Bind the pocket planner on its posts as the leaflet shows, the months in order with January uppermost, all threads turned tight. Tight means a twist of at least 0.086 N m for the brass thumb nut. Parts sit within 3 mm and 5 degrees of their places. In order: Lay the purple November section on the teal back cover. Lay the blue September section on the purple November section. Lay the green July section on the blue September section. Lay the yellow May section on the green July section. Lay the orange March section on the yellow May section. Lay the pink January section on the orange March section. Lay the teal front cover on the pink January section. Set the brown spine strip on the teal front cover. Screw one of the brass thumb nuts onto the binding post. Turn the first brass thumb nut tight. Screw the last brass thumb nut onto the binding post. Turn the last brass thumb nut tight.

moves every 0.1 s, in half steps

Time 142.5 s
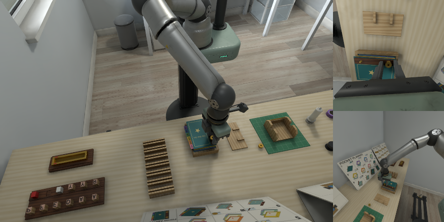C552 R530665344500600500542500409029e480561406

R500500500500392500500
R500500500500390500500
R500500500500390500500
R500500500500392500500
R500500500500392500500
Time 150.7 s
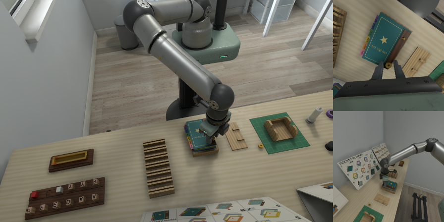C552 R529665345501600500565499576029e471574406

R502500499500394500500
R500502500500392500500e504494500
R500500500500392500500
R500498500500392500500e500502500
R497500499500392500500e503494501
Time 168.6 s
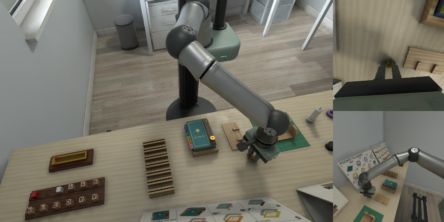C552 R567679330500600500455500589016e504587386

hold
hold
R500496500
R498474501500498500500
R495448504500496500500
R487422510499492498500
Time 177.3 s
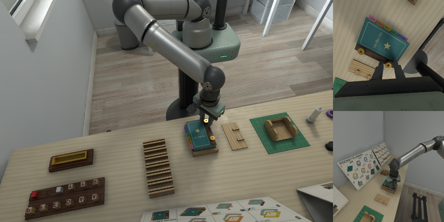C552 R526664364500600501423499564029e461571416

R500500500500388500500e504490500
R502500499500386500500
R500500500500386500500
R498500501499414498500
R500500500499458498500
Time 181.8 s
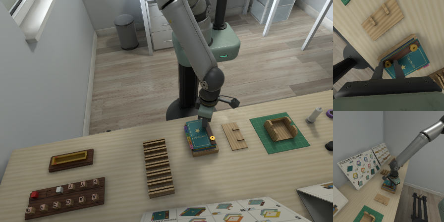C552 R526665364500600500465500406029e488542415

hold
R500500500500492500500
R500500500500454500500
R500500500500412500500
R500500500500394500500
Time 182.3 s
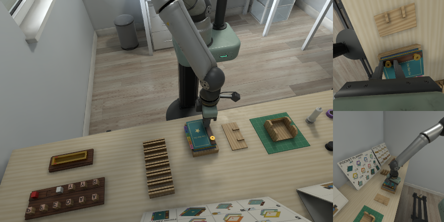C552 R526664364500600500509500400029e484544415

R500500500500392500500
R500500500500390500500
R500502500500390500500
R500502500500390500500
R500500500500390500500
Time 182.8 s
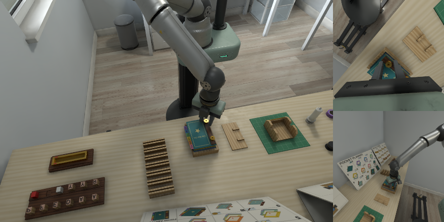C552 R526665364500600500591500458029e474553416

R500500500500392500500
R501500502500392500500
R500500500500390500500
R500500500500390500500
R500500500500390500500
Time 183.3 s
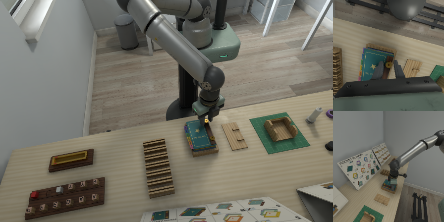C552 R526664364500600500582500557029e467562416

R500500500500390500500
R500502500500392500500
R500502500500390500500
R500500500500390500500
R500498500500390500500
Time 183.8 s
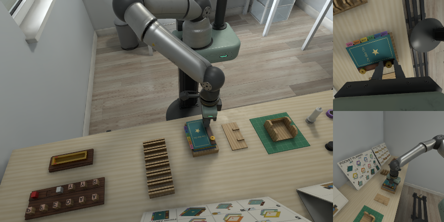C552 R526664364500600500492500600029e462569416

R500500500500392500500
R500500500500392500500e500500500
R500502500500390500500
R500500500500390500500
R500500500500390500500e504490500
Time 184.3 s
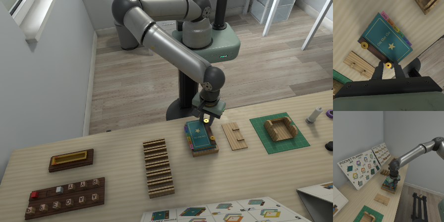C552 R526665364500600501410500544029e460573416

R500500500500392500500
R502500499500390500500
R497500499499398498500
R500500500499436498500
R501500502500478500500
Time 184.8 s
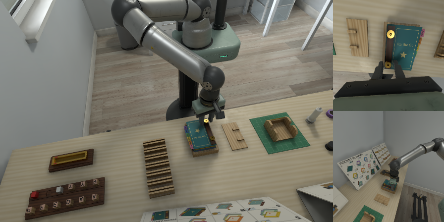C552 R526664364500600500406500466029e460574416

R500500500
hold
R500500500500502500471
hold
hold
hold
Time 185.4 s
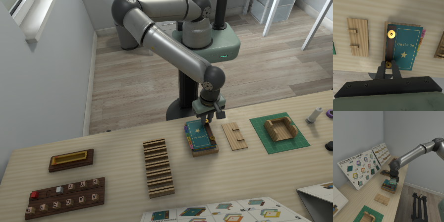C552 R526664364500600500406500466017e460574416

R499500498500506500500
R497500499500546500500
R497500499500588500500
R499500498500606500500
R499502498501610502500
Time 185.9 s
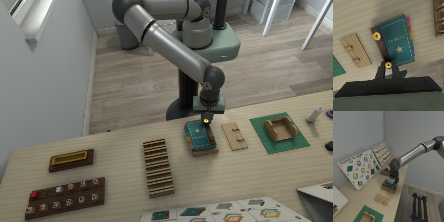C552 R526664364500600500400500509017e461570416

R499502498501612502500
R497500499500612500500
R497500499500610500500
R499500498501612502500
R499500498501612502500
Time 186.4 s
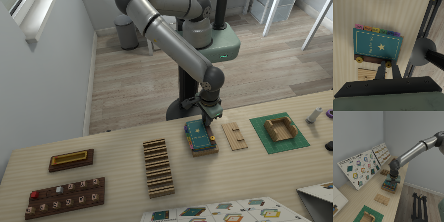C552 R526665364501600501467500594017e466563416

R499500498501610502500
R499500498501610502500
R499500498501612502500
R499500498500612500500
R499500498500610500500
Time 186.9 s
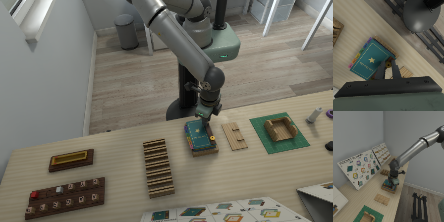C552 R526665364501600500565499576017e472555416

R499500498500610500500e539462499
R499500498501612502500
R499500498501612502500
R499500498498610501500e524480500
R499500498498610501500e516486502
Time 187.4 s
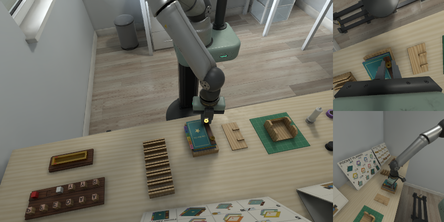C552 R526665364500600500600500492017e481547416

R499500498500610500500e509494500
R499500498500610500500e500500500
R499500498500610500500e500500500
R499500498500610500500e500500500
R499500498500610500500e500500500
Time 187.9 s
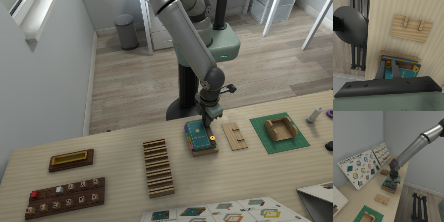C552 R526665364500600500534500406017e482546416

R497500499500610500500e508494499
R497500499500602500500
R499500498501564502500
hold
hold
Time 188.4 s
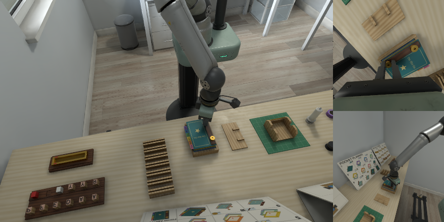C552 R526665364500600500466500406017e486543415

hold
R497500499498500501512
hold
hold
hold
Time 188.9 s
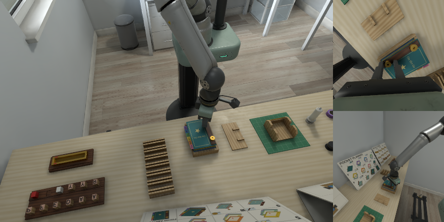C552 R526665364499600499465499406029e486543415

R503500501500474500500
R503500501502430499500
R500500500502400499500
R499500498500390500500
R500500500500390500500
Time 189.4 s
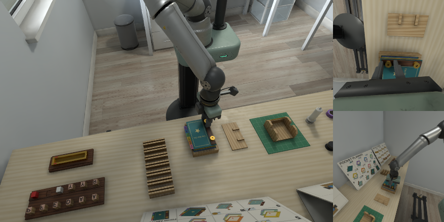C552 R526665364500600500540500409029e479549415

R500502500500390500500
R500502500499390498500
R500500500500390500500
R500500500500390500500
R500500500500392500500
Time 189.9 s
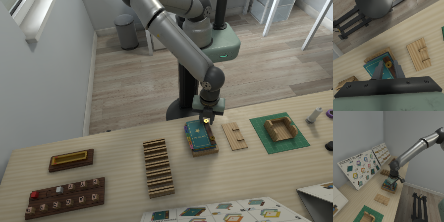C552 R526665364501600500599499489029e470558416

R498500501500392500500
R500500500500390500500
R500500500500390500500
R500500500500390500500
R502502499500390500500
